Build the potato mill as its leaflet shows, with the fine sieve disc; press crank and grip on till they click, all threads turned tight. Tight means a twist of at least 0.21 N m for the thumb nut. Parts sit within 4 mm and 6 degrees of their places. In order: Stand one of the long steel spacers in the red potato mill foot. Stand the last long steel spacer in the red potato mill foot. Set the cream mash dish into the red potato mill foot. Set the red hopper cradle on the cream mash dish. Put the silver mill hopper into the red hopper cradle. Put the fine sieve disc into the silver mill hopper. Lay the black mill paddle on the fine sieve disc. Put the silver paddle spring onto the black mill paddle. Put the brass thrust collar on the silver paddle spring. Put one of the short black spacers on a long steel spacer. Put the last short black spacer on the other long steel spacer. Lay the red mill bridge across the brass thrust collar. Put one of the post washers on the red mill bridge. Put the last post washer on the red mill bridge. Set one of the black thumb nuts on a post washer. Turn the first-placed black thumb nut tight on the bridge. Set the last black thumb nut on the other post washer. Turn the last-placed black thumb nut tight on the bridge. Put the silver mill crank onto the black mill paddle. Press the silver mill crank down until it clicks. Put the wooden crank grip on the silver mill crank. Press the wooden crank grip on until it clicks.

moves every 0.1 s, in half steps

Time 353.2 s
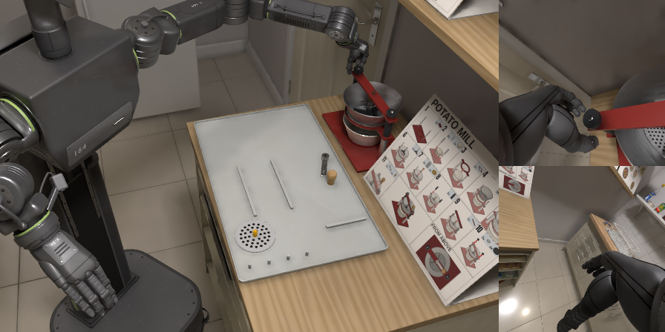C545 R437674358500600500584500445081t513490603i518589604m503590605r489590602l476588586e346648354 L581707563500600500430500429042t512488604i517434605m503434605r489433602l477432592e491657566

L518500449
L538500446t501500500
L541500449
L534498489
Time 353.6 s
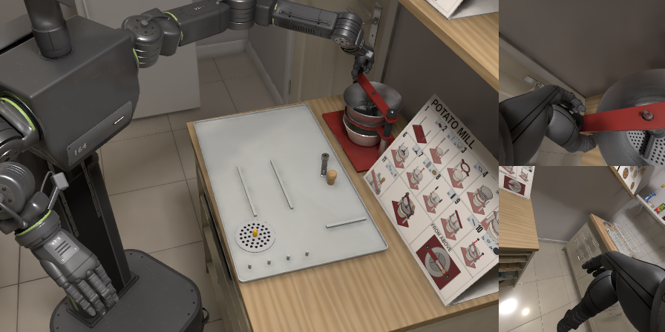C545 R438674359500600500584500445081t513490603i518589604m503590605r489590602l476588586e346648354 L585708555499600500430500428043t513487604i517433605m503431606r489429602l477432592e496660561

L524496534r501504500
L502496559r501504500
L481498559r500501500
L466498547
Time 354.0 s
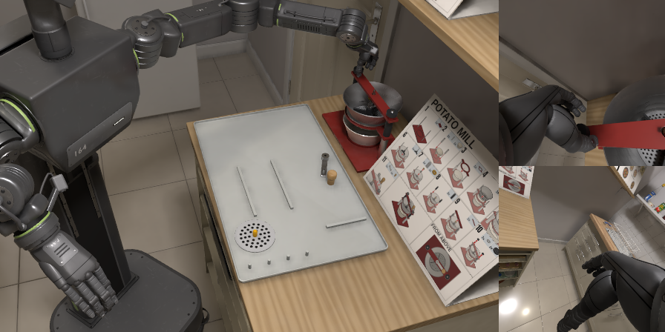C545 R437674358500600500583500445081t513490603i518589604m503590605r489590602l476588586e345648354 L587708562499600500430500429042t513488604i517434605m503434605r490433602l477432592e496660560

L461498529t499500500
L457498498
L459500468t496496500
L486500453t499499500
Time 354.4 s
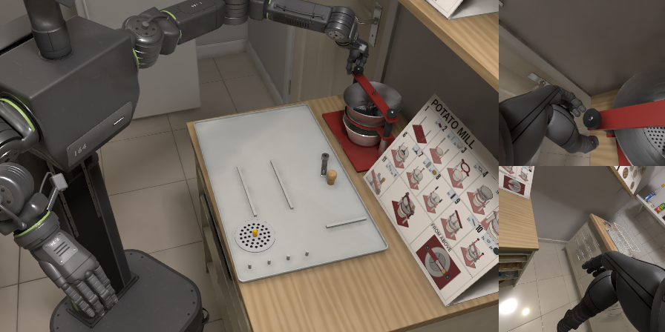C545 R437674358500600500584500445081t513490603i518589604m503590605r489590602l476588586e346648354 L581708563500600500430500429042t513488604i517434605m503434605r489433602l477432592e490658566

L518500449
L539498449
L541498451
L534498489
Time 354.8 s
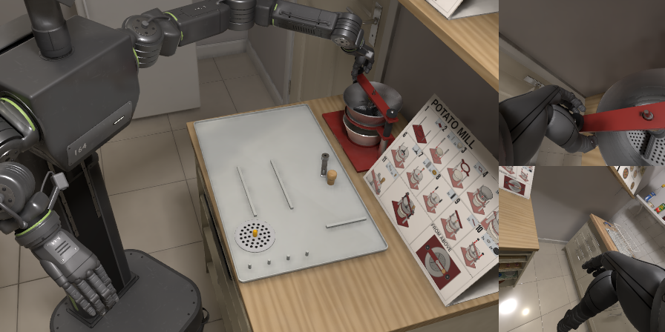C545 R438674359500600500584500445081t513490603i518589604m503590605r489590602l476588586e346648354 L585708555499600501430500428043t512488604i517433605m503431606r488430603l477432592e496660561

L522496531
L502496559r501504499
L481498559r500501500
L468498547
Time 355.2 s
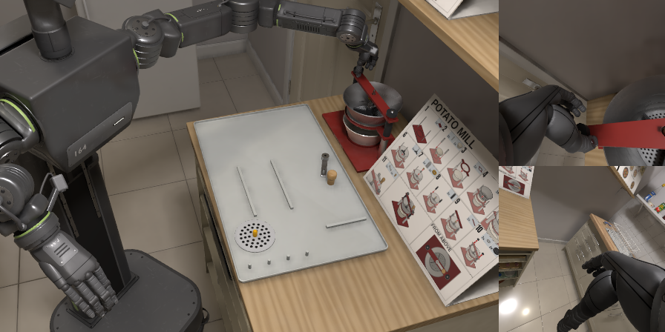C545 R437674358500600500583500445081t513490603i518589604m503590605r489590602l476588586e345648354 L588708560499600500430500429042t512488604i517434605m503434605r489433602l477432592e496660561

L463498529
L457498498
L459500468t497496500
L487500451t499498500
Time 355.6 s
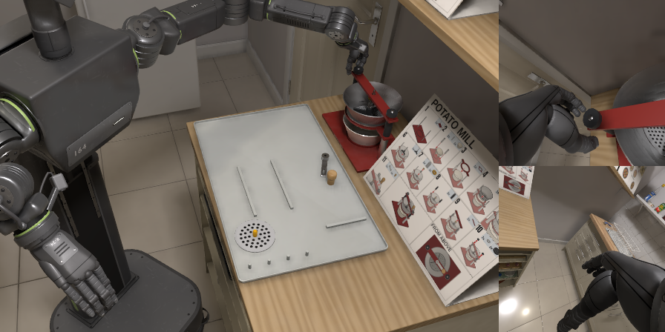C545 R437674358500600500584500445081t513490603i518589604m503590605r489590602l476588586e346648354 L582708564500600500430500429043t513489604i517434605m503434605r489433602l477432592e490658566

L518498449t500499500
L538498446e543512458
L541498451e540514455
L534496489e528504468
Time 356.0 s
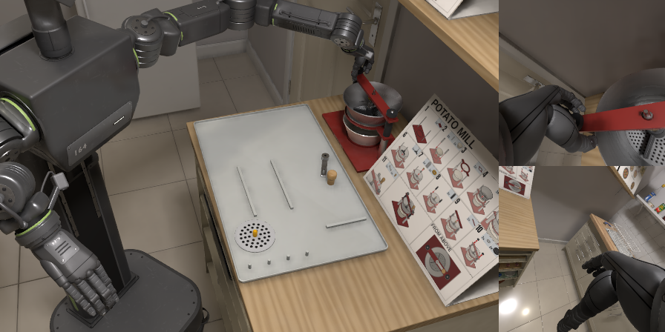C545 R437674359500600500584500445081t513490603i518589604m503590605r489590602l476588586e346648354 L584708556500600500430500428044t512488604i517433605m503429606r489431603l477432592e496660561

L524498534e511502484
L502496559r501504499e496498505
L481498559r501501500
L469498545
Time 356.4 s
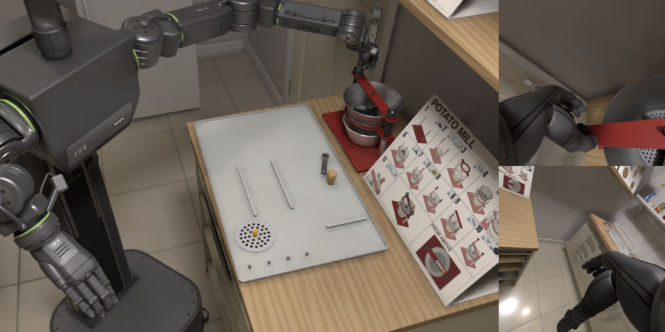C545 R437674358500600500583500445081t513490603i518589604m503590605r489590602l476588586e345648354 L587708561499600500430500429042t513488604i517434605m503434605r489434602l477432592e496660561

L463498529r500499500
L457498498
L459500468t496496500
L486500453t499499500
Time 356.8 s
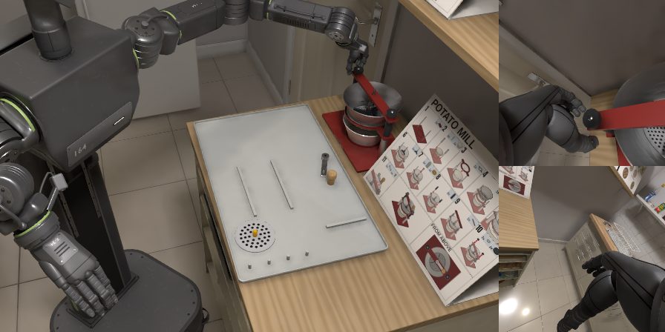C545 R437674358500600500584500445081t513490603i518589604m503590605r489590602l476588586e346648354 L581708563500600500430500429042t512488604i517434605m503434605r490433602l477432592e491658566

L518498449
L537498448
L541498451
L534498489
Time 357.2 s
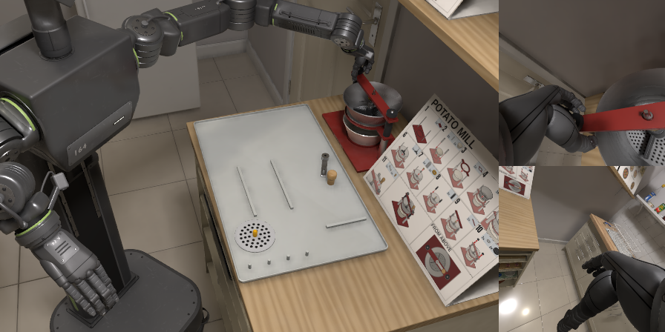C545 R438674359500600500584500445081t513490603i518589604m503590605r489590602l476588586e346648354 L585708555499600500430500428043t512488604i517433605m503431606r489430602l477432592e496660561

L522496533r501504500
L502496559
L481498559
L469498545
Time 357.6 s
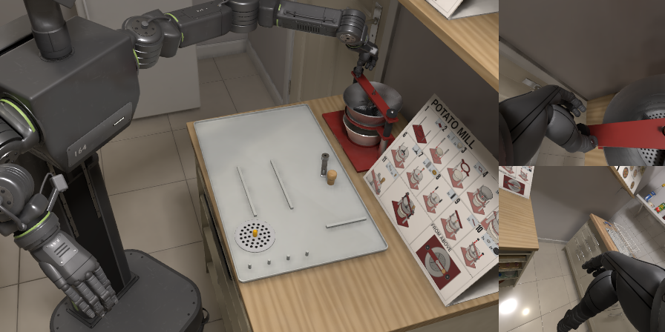C545 R437674358500600500583500445081t513490603i518589604m503590605r489590602l476588586e345648354 L587708562499600500430500429042t513488605i517434605m503434605r490433602l477432592e496660561

L461498529
L457498498
L459500468t497496500
L486500453
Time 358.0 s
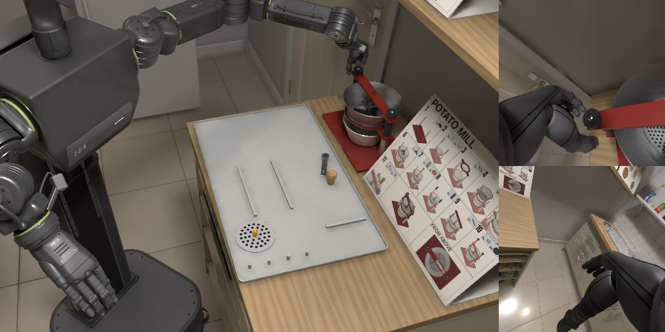C545 R437674358500600500584500445081t513490603i518589604m503590605r489590602l476588586e346648354 L581708563500600500430500429042t512488605i517434605m503434605r490433602l477432592e490658566

L518498449t500499500
L537498448
L541498449
L534498489
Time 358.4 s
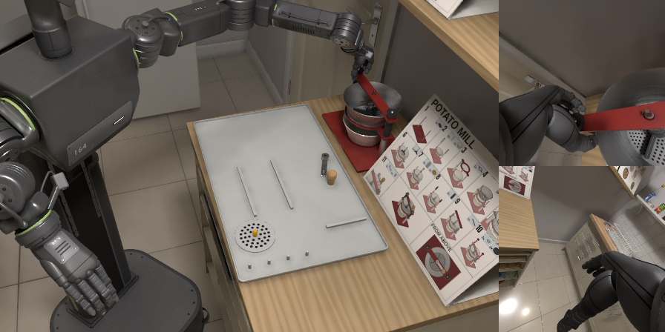C545 R438674359500600500584500445081t513490603i518589604m503590605r489590602l476588586e346648354 L585708555499600501430500428043t512487605i517433605m503430606r488430602l477432592e496661561

L525498530m501504499
L503496557m500501500
L481496559
L468498547
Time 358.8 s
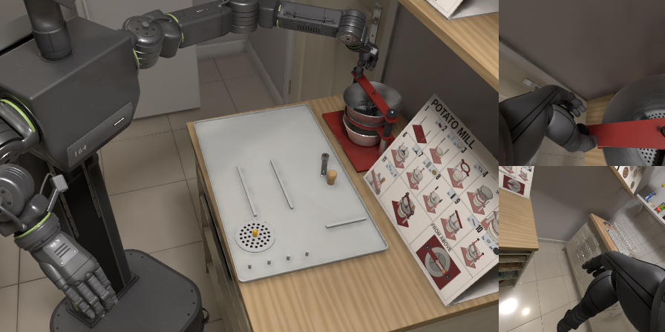C545 R437674358500600500583500445081t513490603i518589604m503590605r489590602l476588586e345648354 L587708561499600500430500429041t512488605i517434605m503434605r490433602l477432592e496661560

L464498534
L473498522
Lt496496500
L495500503
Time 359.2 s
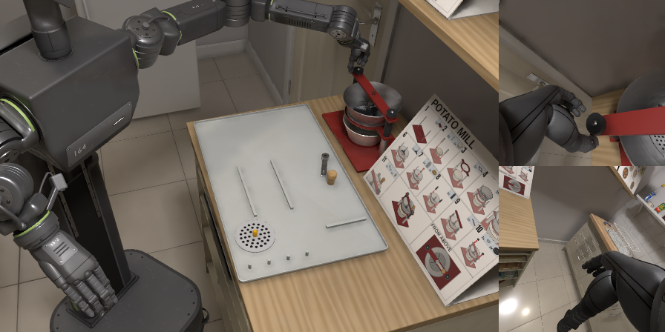C545 R437674358500600500584500445081t513490603i518589604m503590605r489590602l476588586e346648354 L583708566500600500430500429042t512488605i517434605m503434605r490433602l477432592e492659565

hold
Lt501500500
hold
hold
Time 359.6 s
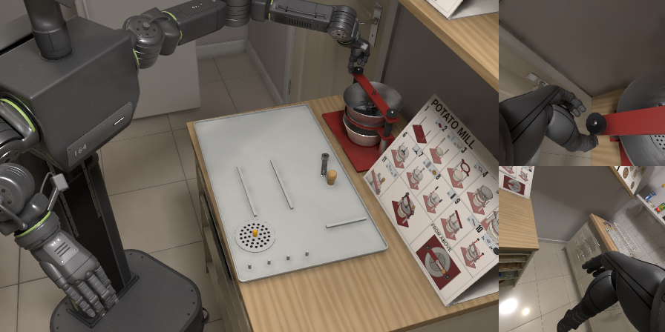C545 R437674358500600500584500445081t513490603i518589604m503590605r489590602l476588586e346648354 L583708566500600500430500429041t513488605i517434605m503434605r490433602l477432592e492659565

L496496499
hold
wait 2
L501496482t500495500i500505500m500505500r500505500l500503500
L505496468
